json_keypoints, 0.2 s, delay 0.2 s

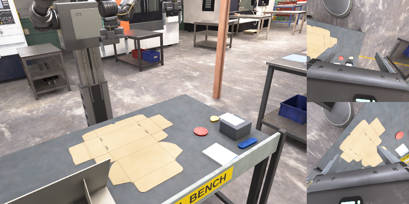R 472 3 441, 0 3 -100, 54 84 3, 110. L 339 471 536, 0 0 -100, 0 100 0, 110. Base. Camera 1476 -388 680, -77 46 -45, 53 84 -5
{"right": {"points": [472.7, -1.0, 561.0, 437.2, -51.6, 439.3, 507.2, 57.9, 442.8]}, "left": {"points": [338.6, 471.2, 655.8, 338.6, 536.1, 535.7, 338.6, 406.1, 535.9]}, "base": [0.0, 0.0, 0.000]}

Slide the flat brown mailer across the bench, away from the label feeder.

{"right": {"points": [483.3, -28.5, 533.7, 425.4, -52.0, 412.4, 540.0, 9.3, 415.5]}, "left": {"points": [338.6, 470.7, 656.3, 338.6, 535.7, 536.3, 338.6, 405.7, 536.3]}, "base": [0.1, 0.0, 0.000]}
